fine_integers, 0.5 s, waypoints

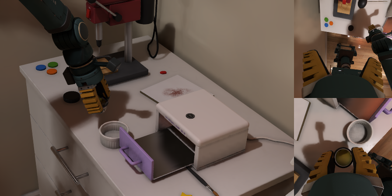R 630 -86 75, 27 -19 -94, -69 -72 -5, 40. L 569 131 372, 0 0 -100, 0 -100 0, 87. Camera 167 -1030 751, 46 71 -53, 85 -52 3
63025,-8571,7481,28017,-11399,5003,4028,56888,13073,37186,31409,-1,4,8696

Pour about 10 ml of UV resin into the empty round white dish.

61810,-13107,7205,27064,-14971,1663,3415,56885,13060,37199,31416,1,0,8702
